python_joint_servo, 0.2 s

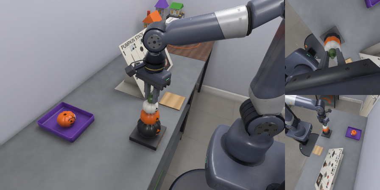R joints -13 14 92 0 74 122, 426 88 207, 0 0 -100, 95 -31 0, 24. Torso joints 487. Base. Camera 259 574 630, 30 -72 -63, -91 -41 3
arm.servo_j([-0.235, 0.249, 1.602, 0.001, 1.288, 2.124])
arm.gripper.move(0.024)
torso.move(0.487)
base.move(0.000, 0.000, 0.000)

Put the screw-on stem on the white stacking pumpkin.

arm.servo_j([-0.235, 0.246, 1.607, 0.001, 1.283, 2.605])
arm.gripper.move(0.013)
